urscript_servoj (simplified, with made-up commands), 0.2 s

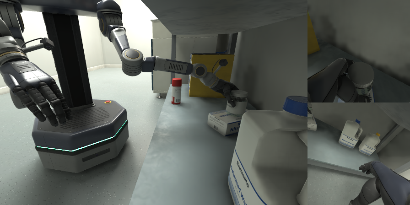R joints -5 24 3 108 17 -92 -14, 503 -114 220, 5 12 -99, 91 40 9, 96, tips 15 -12 123, 21 106 124, 4 106 125, -13 107 122, -28 104 102. L joints 2 57 78 55 -51 -25 50, 618 587 130, 68 8 -73, 10 -99 -2, 79, tips 15 -1 124, 21 -94 125, 4 -96 125, -13 -94 121, -28 -89 109. Torso joints 108. Camera 927 -91 374, -78 52 -36, 56 83 -1
right: servoj([-0.0869, 0.4178, 0.0592, 1.8799, 0.3046, -1.6139, -0.2397])
right: rq_move(0)
right: set_thumb([0.015, -0.012, 0.123])
right: set_index([0.021, 0.106, 0.124])
right: set_middle([0.004, 0.106, 0.125])
right: set_ring([-0.013, 0.107, 0.122])
right: set_little([-0.028, 0.104, 0.102])
left: servoj([0.0352, 0.9873, 1.3694, 0.9626, -0.8836, -0.4348, 0.8686])
left: rq_move(46)
left: set_thumb([0.015, -0.001, 0.124])
left: set_index([0.021, -0.094, 0.125])
left: set_middle([0.004, -0.096, 0.125])
left: set_ring([-0.013, -0.094, 0.121])
left: set_little([-0.028, -0.089, 0.109])
set_torso([0.108])

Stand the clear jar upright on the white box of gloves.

left: servoj([0.0097, 0.9615, 1.3614, 1.0288, -0.8014, -0.4669, 0.8101])
left: rq_move(0)
left: set_thumb([0.015, 0.013, 0.123])
left: set_index([0.021, -0.104, 0.125])
left: set_middle([0.004, -0.107, 0.125])
left: set_ring([-0.013, -0.107, 0.121])
left: set_little([-0.028, -0.101, 0.104])
